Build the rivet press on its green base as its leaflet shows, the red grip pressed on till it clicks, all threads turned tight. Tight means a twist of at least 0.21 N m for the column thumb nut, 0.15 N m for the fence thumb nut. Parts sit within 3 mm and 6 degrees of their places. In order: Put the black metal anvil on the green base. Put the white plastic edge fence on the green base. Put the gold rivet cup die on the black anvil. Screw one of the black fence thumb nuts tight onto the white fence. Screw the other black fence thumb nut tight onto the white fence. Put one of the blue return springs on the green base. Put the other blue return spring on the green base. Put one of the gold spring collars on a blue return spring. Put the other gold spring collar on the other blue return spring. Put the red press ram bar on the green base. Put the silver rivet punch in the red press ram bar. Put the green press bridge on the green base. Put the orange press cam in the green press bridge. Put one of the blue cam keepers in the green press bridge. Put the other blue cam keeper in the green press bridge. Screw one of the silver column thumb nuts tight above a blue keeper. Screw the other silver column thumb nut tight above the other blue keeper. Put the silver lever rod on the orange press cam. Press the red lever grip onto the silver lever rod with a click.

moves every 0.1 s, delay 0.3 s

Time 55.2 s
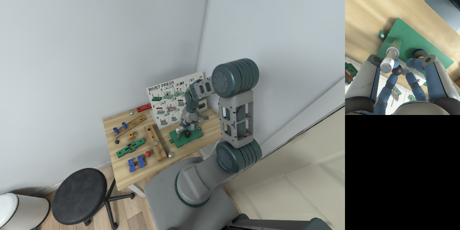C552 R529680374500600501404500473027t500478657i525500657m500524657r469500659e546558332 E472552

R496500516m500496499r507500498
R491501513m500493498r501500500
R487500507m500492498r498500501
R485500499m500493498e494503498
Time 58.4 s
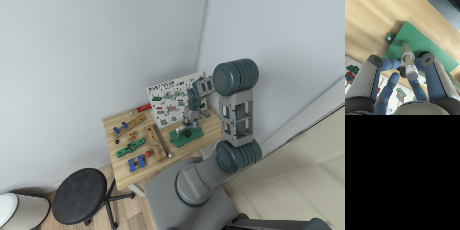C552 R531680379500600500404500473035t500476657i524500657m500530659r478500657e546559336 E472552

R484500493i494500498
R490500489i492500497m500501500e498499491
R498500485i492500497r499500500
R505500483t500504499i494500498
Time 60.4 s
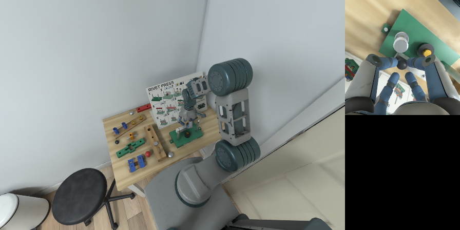C552 R526680376500600501404501473034t500470659i523500657m500523657r476500658e543559335 E472552

R516500500t500506498i502500501
R516501506r506500498
R511501510t500499500i501500500r508500497
R502500514t500498501r508500497
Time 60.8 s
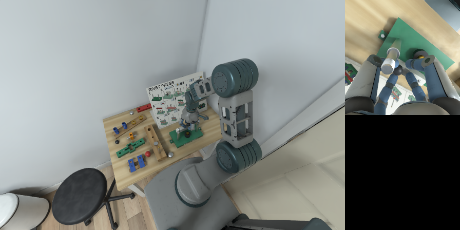C552 R529680375500600501404500473028t500477657i523500657m500524657r470500660e546558333 E472552

R496500516m500495499r506500497
R491501513m500492498r501500500
R487501506m500491497r498500501
R484500499m500492497e493503499
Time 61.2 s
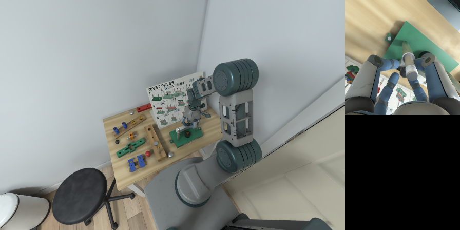C552 R531680379500600500404500473035t500476657i524500657m500530659r478500656e546559336 E472552

R484500493i494500499m500496499
R490500489i492500498m500501500
R498500485i492500498m500503501
R504501484i494500498
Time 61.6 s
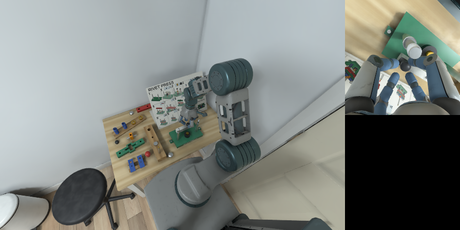C552 R526680379500600500404500473027t500475658i529500659m500521656r476500657e543560336 E472552

R507501485t500507497i499500499
R505501492t500507497i502500500
Rt500506498
R502501497t500505498r505500498
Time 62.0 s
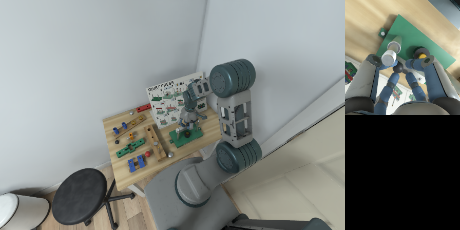C552 R527680374500600501404500473032t500473658i522500657m500524657r473500658e544559333 E472552

R502501497r506500498
Rr507500498
R505501498t500504499r509500497
R511501500
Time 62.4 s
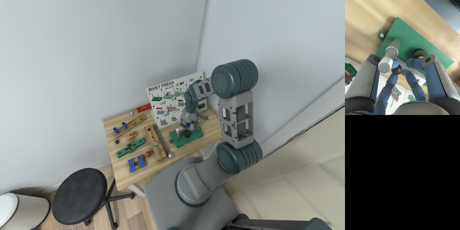C552 R527680374500600501404500473029t500476657i524500657m500524657r471500659e545558332 E472552

R515501504r511500496
R515501508t500501500r512500496
R507501511t500497501r512500496
R500500514r510500497
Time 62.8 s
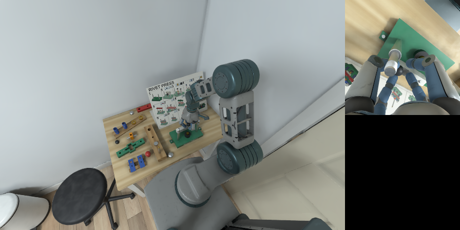C552 R530680375500600501404500473026t500479656i524500657m500524657r471500659e546559333 E472552

R494501514t500497501m500493498
R489501510m500491497r498500501
R486500502m500491497r494500502
R484500496m500493498
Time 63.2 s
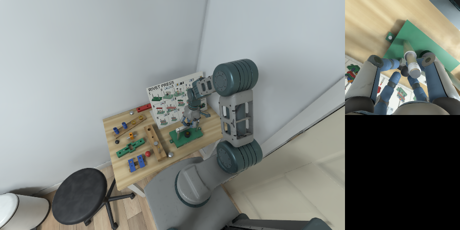C552 R530680380500600500404500473034t500476657i524500657m500530659r483500655e546560336 E472552

R487501491i493500498m500499500r496500501
R493500487i492500498m500502501
R501500484i493500498
R507501483t500505498i498500499
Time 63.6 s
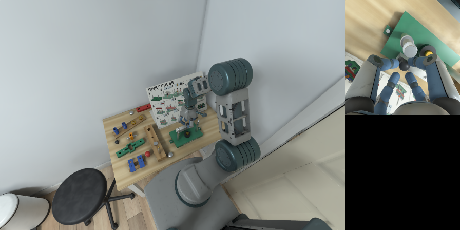C552 R526680379500600500404500473029t500474658i528500658m500521656r477500657e543560336 E472552

R510501489t500507497i501500500
R515501497t500507498i502500501r501500500
R517501503
R514501508t500501500r507500498
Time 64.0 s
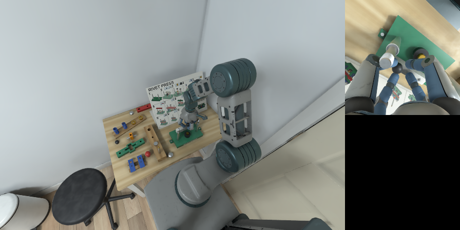C552 R528680374500600501404500473029t500476657i523500657m500524657r471500659e545558333 E472552

R506501512t500498501r508500498
R499501516r507500498
R494501515r503500499
R490501510m500492498r499500500e494505505
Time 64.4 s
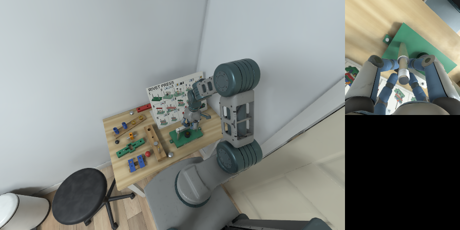C552 R531680378500600500404499473034t500477657i524500658m500530659r476500658e547559335 E472552

R486500502m500492497e493503501
R484500495m500493498e493500497
R486501491i493500498m500499499
R493500487i492500497m500501500
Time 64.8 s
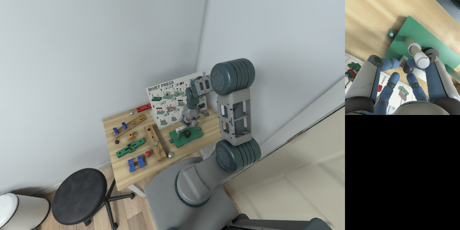C552 R528680380500600499404500473029t500476658i530500659m500524658r477500657e544560337 E472552

R501500484i493500497m500502501
R507501483t500505498i497500499m500502501
R510501489t500507497i501500500
R514501497t500506498i502500501
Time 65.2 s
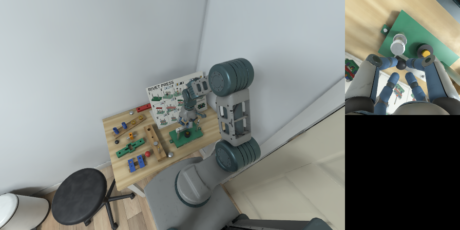C552 R526680376500600501404501473033t500471659i523500657m500523657r476500657e543559334 E472552

R516501503t500504499i502500501
R515501509t500500501r507500498
R507501512t500498501r508500498
R499501515r507500498
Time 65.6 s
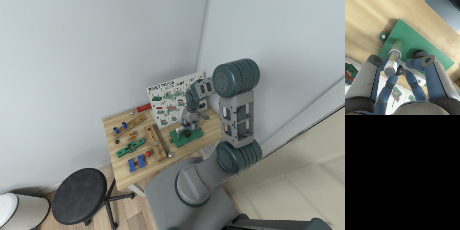C552 R530680375500600501404500473027t500478657i523500657m500524658r470500659e546558332 E472552

R493501515m500494498r502500499
R489501510m500492497r499500500
R486500502m500492497
R484501495m500494498
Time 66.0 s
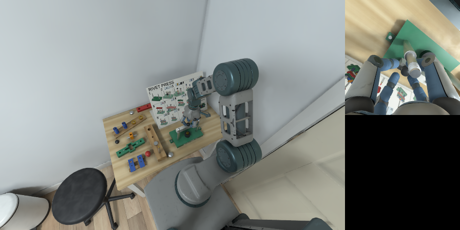C552 R530680380500600500404500473034t500476658i524500658m500529659r478500657e546559336 E472552

R487501491i493500498m500499500
R494501487m500501501
R501500484t500502499i494500498m500502501
R507501483i497500499
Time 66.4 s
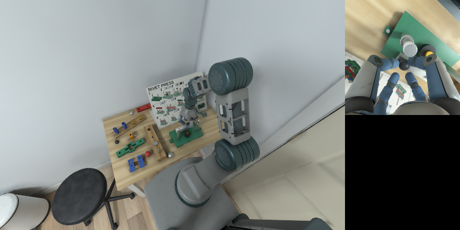C552 R526680379500600500404500473029t500474658i528500659m500522656r476500657e543559336 E472552

R510501489t500507498i501500500
R514501497t500506498
R517501503
R516501509t500501499r506500498
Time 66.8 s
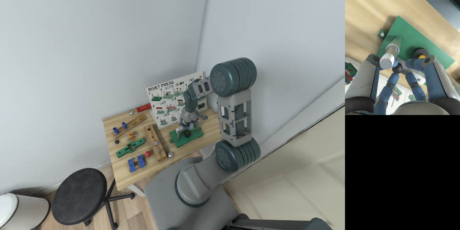C552 R528680374500600501404500473029t500476658i523500657m500523657r472500658e545558333 E472552

R507501512t500498500r508500498
R499501515t500498501
R493501515m500494498r502500500e496507507
R489501511m500491497r499500500
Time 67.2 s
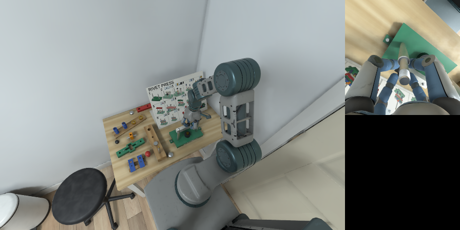C552 R532680377500600500404499473033t500478656i524500657m500529659r475500657e547558335 E472552

R486500502m500492497
R484500496m500493498
R486500491i493500498m500499500
R494500486i492500498m500502501
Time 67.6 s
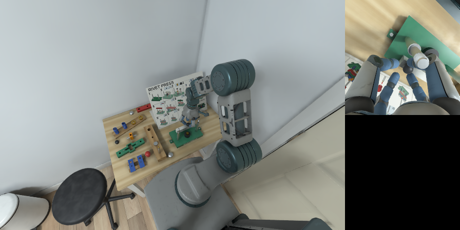C552 R528680380500600500404500473029t500476658i530500659m500524657r477500657e544560337 E472552

R501500484i493500498
R507501483t500505498i497500499
R511501488i501500500
R514501497t500506498r501500500
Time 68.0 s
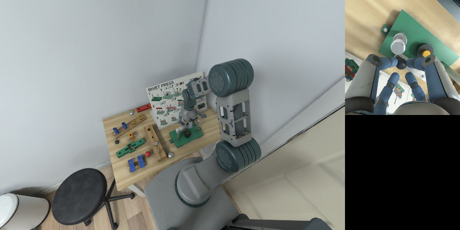C552 R526680375500600500404501473033t500471659i522500657m500523657r476500657e544559334 E472552

R517501503
R515502509t500500501r506500498
R507501512r508500498
R499501516t500498500r507500498
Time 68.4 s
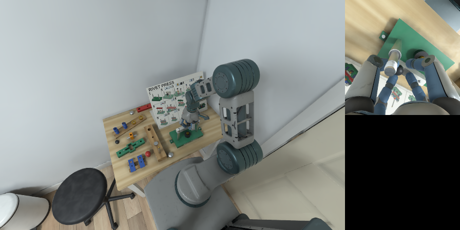C552 R530680375500600501404500473027t500478657i524500657m500524657r470500659e547558332 E472552

R494501512m500495498r503500499
R492501500m500492497r499500500
R493500492500495500500m500491497
R496501494500485500500m500493498
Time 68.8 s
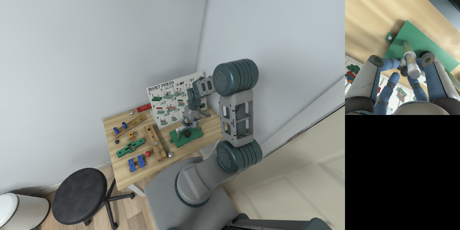C552 R531680379500600500404500473035t500476657i524500657m500530659r478500657e546560335 E472552

R499502498500477500500m500499500
R500502499500475500500m500502501
R500501499500480500500
hold
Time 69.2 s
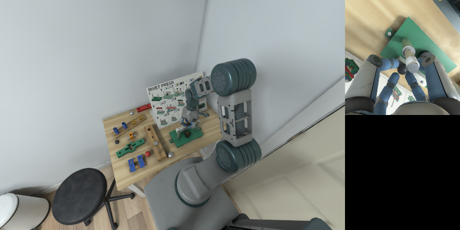C552 R528681377500600500410500456027t500476657i524500657m500522656r476500657e545559335 E472552

hold
hold
Rt500504500i495500500m500496500r504500500
hold
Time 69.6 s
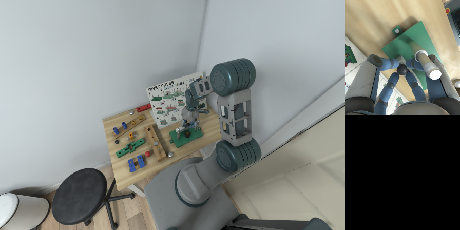C552 R529681377500600500420500440029t500476657i524500657m500524657r476500657e545559335 E472552

Rt500504500m500495500r504500500
Rt500504500i495500500m500495500r499500500
Rt500499500i495500500m500501500
Rt500502499i496500498m500495498r505500498
Rt500508496i489500494m500488494r514500494
Rt500510495i486500492m500484492r517500493
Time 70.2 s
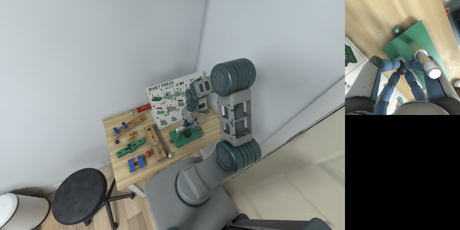C552 R529681377500600500420500441023t500479658i519500658m500521658r477500658e545559335 E472552

R500500501500505500500r515500493
R499500501500515500500
R499499501501522500500e500503499
R499499501501525500500
R500499501500525500500t500510495i484500491m500483491r516500492
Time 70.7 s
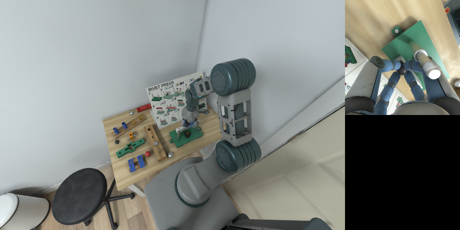C552 R528681377500600500416499445019t500481656i518500657m500519657r480500657e545559336 E472552

R500500501500525500500i483500491m500482491r517500492
R500499501500525500500t500511495i482500490m500481490r518500491
R500499501500525500500t500512494i480500489m500480489r520500490
R500499501500520500500
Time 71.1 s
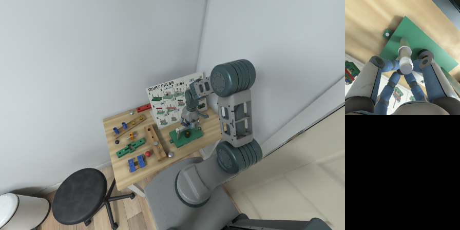C552 R528681377500600500403500478019t500481656i518500657m500519657r480500657e545560335 E472552

R500499501500511500500
hold
hold
hold
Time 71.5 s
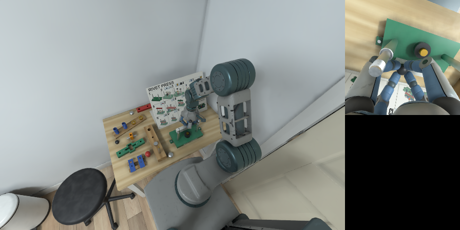C552 R528681377500600500400500508019t500481656i518500657m500519657r480500657e545559335 E472552

hold
Rt500506497i490500495m500489495r510500495
Rt500501500i499500500m500501500r499500500
Rt500498500i502500500m500502500r498500500
Rt500497500i503500500m500503500r497500500
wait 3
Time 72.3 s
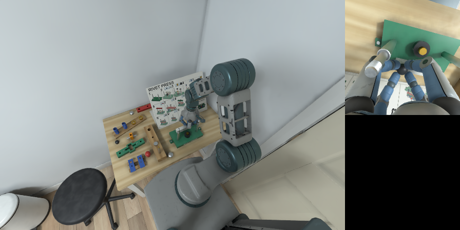C552 R528681377500600500400500510024t500479657i521500658m500521657r478500657e545559335 E472552

hold
R500499500
R500498500
R500497500500489500500
R500498500500469500500
R500499500500455500500i502500500m500501500e501502498
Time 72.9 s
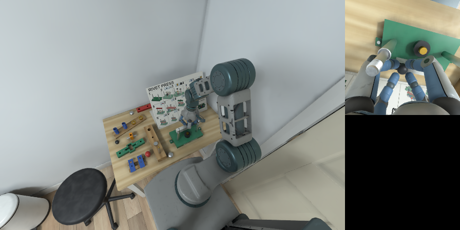C552 R528681377500600500400500510026t500477657i522500657m500523657r476500657e545559335 E472552

R500500500500450500500t500499500i503500500m500502500r499500500
R500501499500460500500t500498501
R500502500501480500500
R500503500
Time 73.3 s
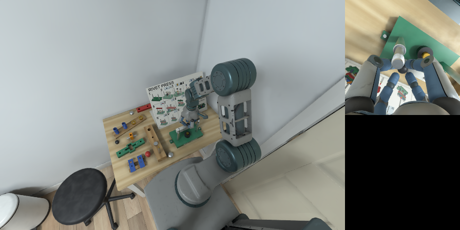C552 R528680377500600500407500464027t500477657i523500657m500523657r476500657e545559334 E472552

R500502500500500500500
hold
R500500500
hold
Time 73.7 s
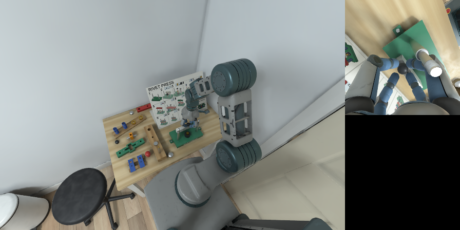C552 R528681377500600500420500440030t500475658i525500657m500524657r475500657e545559335 E472552

hold
hold
Rt500505500i495500500m500496500r504500500
hold
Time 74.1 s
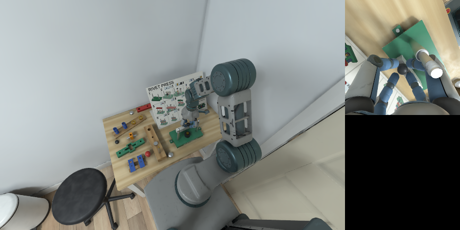C552 R528681377500600500420500440030t500475658i525500657m500524657r475500657e545559335 E472552

Rt500505500i495500500m500496500r504500500
Rt500505500i495500500m500495500r504500500
Rt500500499i500500499m500501500r505500500
Rt500504498i494500498m500495498r505500498
Rt500509495i486500493m500487493r512500493
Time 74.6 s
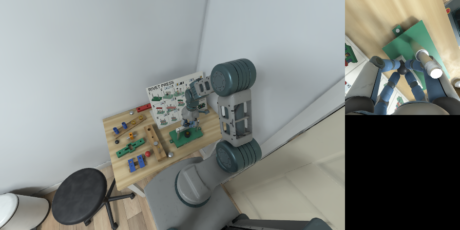C552 R528681377500600500420500440023t500480658i521500658m500521658r480500658e545559335 E472552

Rt500511495i484500492m500484492r514500492
R500500500500505500500
R500500500500515500500m500486493
R500500500500523500500
R500500500500525500500t500511495i484500492m500484492r515500492
R500499500500525500500t500512494i481500490m500482491r517500491
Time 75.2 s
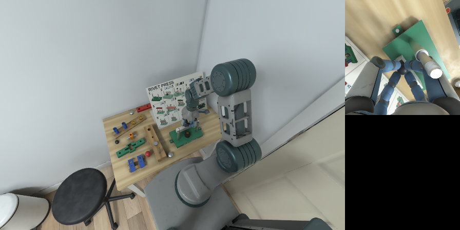C552 R528681377500600500417500445019t500481657i519500657m500520657r481500657e545559335 E472552

R499499500500526500500t500513493i480500488m500480489r519500489
R499500500500526500500e501503498
R499500500500525500500i480500489
R500499500500520500500r519500490
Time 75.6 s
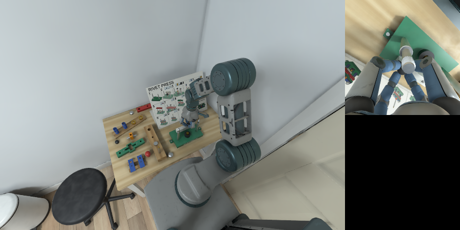C552 R528681377500600500403500477019t500482657i519500657m500520657r481500657e545559335 E472552

hold
R500499500500504500500
hold
hold
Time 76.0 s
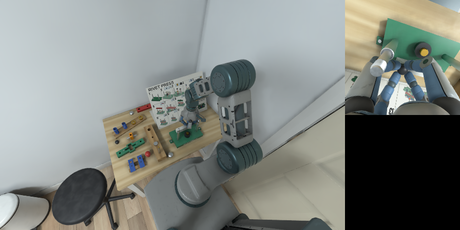C552 R528681377500600500400500508019t500482657i519500657m500519657r481500657e545560335 E472552

hold
Rt500507497i490500495m500490495r510500495
Rt500499500i501500500m500499500r501500500
Rt500498500i502500500m500502500r498500500
R499500500t500496500i504500500m500504500r496500500
Rt500494500i506500500m500506500r493500500
Rt500493500i506500500
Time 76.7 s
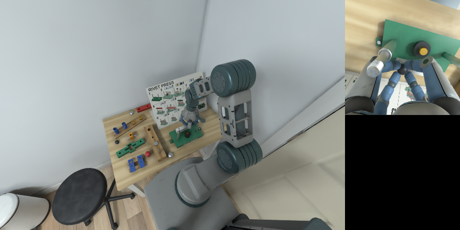C552 R528681377500600500400500509023t500480657i521500657m500521657r479500657e545560335 E472552

Rt500496500i504500500
hold
R500494500m500501500
R500484500
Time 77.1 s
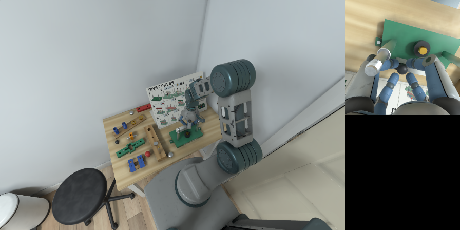C552 R528681377500600500400500510034t500473657i526500657m500526657r473500657e545560335 E472552

R494473499
R484464497500499500500
R470464494500500500500
R457472491500502500500
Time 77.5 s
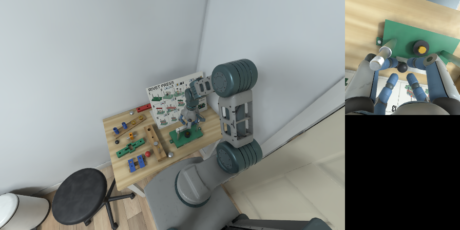C552 R528677377500600500400500510036t500473657i527500657m500527657r473500657e546557331 E472552

R448482489499503500500
R444490488499504500500
R444496487500504500500
R444499487500504500500
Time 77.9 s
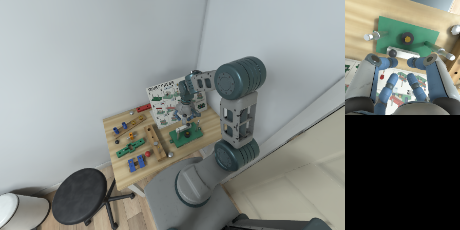C552 R514663375500600501401500511036t500473657i527500657m500527657r473500657e542553326 E472552

R444501488500504500500
R444504488499503500500e468509509
R444505487500503501500e466513508
R444506487500503501500
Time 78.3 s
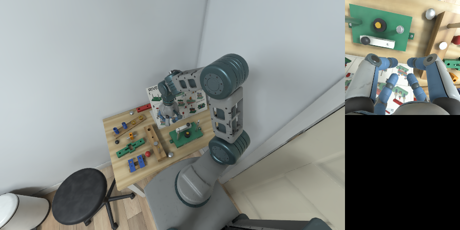C552 R488662369501600500402501518036t500473657i527500657m500527657r473500657e530554329 E472552

R445507488500504501500
R444509489500504501500
R445509488500503501500
R445510488500503500500
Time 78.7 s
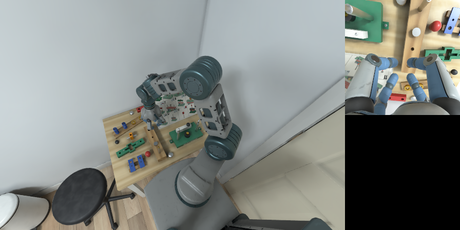C552 R467664365501600500402501522036t500473657i527500657m500527657r473500657e515559333 E472552

R445511488500503500500
R445513488500503501500
R446515488501503501500e458523501
R448517488501504501500
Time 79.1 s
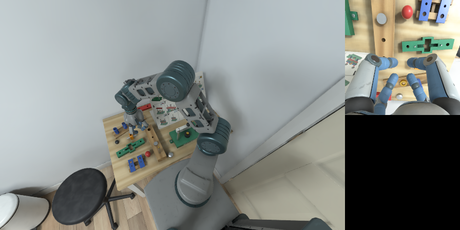C552 R443668360501600500404501527036t500473657i527500657m500527657r473500657e496565336 E472552

R451522489
R456528491500502501500
R468529494
R483525497
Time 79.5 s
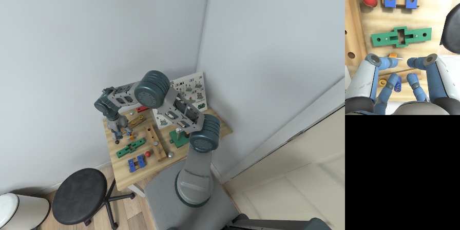C552 R421675356501600500405501532036t500473657i527500657m500527657r473500657e478575337 E472552

R495517499
R500508500
hold
hold
